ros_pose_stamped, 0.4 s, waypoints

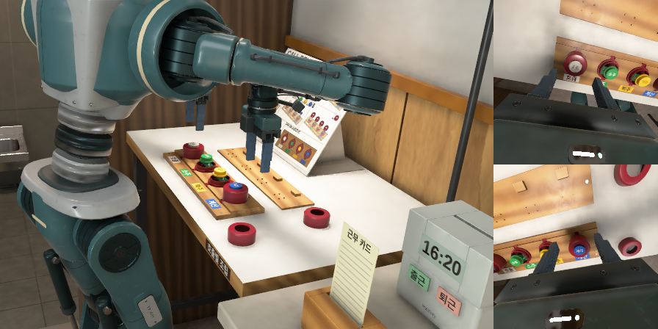R 316 -171 108, 0 0 -100, -34 -94 0, 67. L 365 115 117, 0 0 -100, -34 -94 0, 67. Base. Camera -564 -978 575, 67 64 -37, 71 -70 7
right_pose: {position: {x: 0.3156, y: -0.1707, z: 0.1076}, orientation: {x: -0.985, y: 0.172, z: 0.000, w: 0.001}}
right_gripper: {position: 0.0670}
left_pose: {position: {x: 0.3648, y: 0.1154, z: 0.1166}, orientation: {x: -0.985, y: 0.172, z: 0.000, w: 0.000}}
left_gripper: {position: 0.0670}
base: {forward: 0.0000, left: 0.0000, turn_left: 0.000}

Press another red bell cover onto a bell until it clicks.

right_pose: {position: {x: 0.3153, y: -0.1707, z: 0.1076}, orientation: {x: -0.985, y: 0.172, z: 0.000, w: 0.001}}
left_pose: {position: {x: 0.3646, y: 0.1152, z: 0.1168}, orientation: {x: -0.985, y: 0.173, z: 0.001, w: 0.000}}
base: {forward: -0.0186, left: 0.0047, turn_left: -0.133}
